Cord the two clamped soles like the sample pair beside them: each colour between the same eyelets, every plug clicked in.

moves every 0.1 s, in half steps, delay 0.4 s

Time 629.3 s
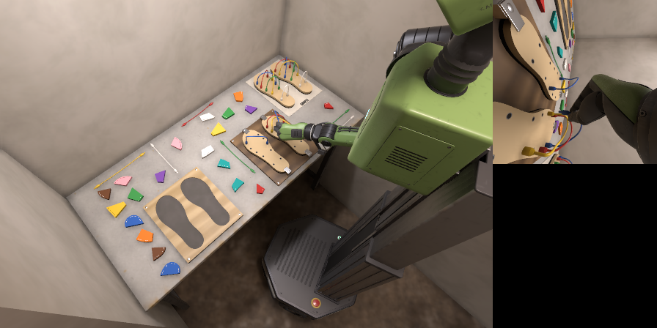C560 R541757435463552577407484466000t514537625i517552626m507544567r490542560e635692380

R500506500
R500502500
hold
hold
R500504500499500497500
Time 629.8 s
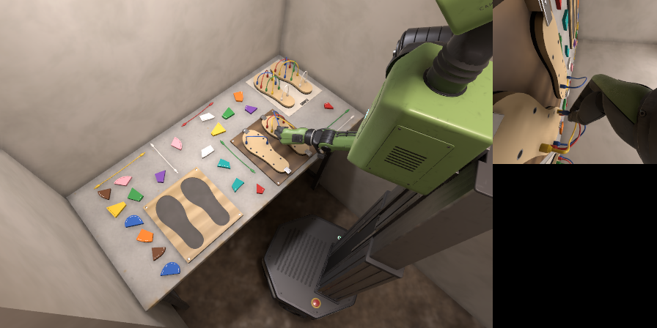C560 R541762436462549578408484466000t514537625i517552626m507544567r490542560e631694381

R499508502500500496500
R498510504500500496500
R499510502
R500508500
R500506500
R500506500
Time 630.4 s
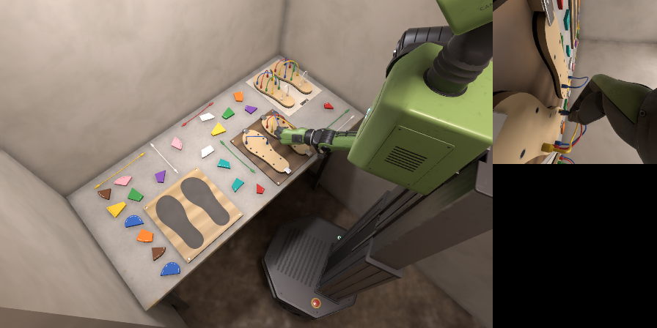C560 R541763436463550578407485466000t514537625i517552626m507544567r490542560e631694381

R500506500i501492497
Rt501511497i502491497
Rt501512496i502490496m500500499r500500499
hold
hold
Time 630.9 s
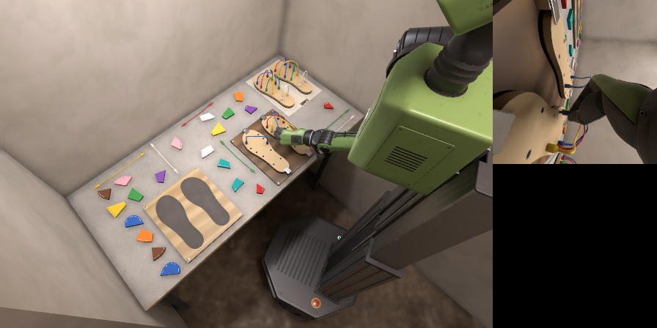C560 R541764436464550578407486466000t514537625i517551626m507544567r490542560e630694382

R499502502485506493500
R498500504474510490500i501490497
R497500505468514488500
R498498504468516488500
R498498504467518489500t501513497
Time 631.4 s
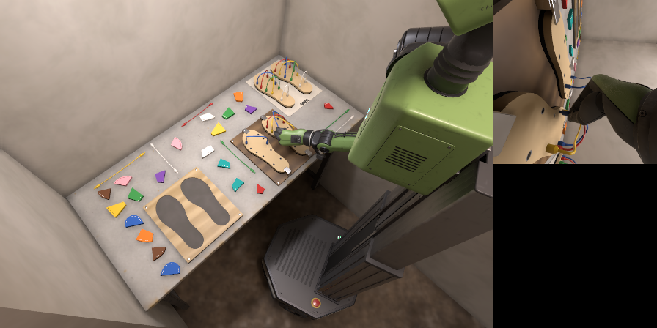C560 R541764436464551578407486466000t515537625i517550625m507544566r490542559e630694382

R498500504468520492500
R498500504470520493500
R500500504472522494500
R499500506471524496500
R499500506471524496500
